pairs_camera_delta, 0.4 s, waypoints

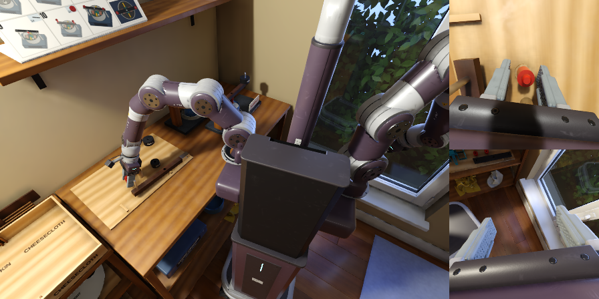R 576 -35 859, -13 4 99, 72 -69 12, 94. L -432 140 1001, -29 81 51, -61 -57 55, 42. Base. Camera 848, -2 -70 -71

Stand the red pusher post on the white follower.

R: position x=+0 y=+0 z=+0 rotation rx=+0.0 ry=+0.0 rz=+0.0 | L: position x=+0 y=+0 z=+0 rotation rx=-0.4 ry=-0.2 rz=+0.2 grip=-35 | base forward=+0 left=+0 turn_left=+0.0
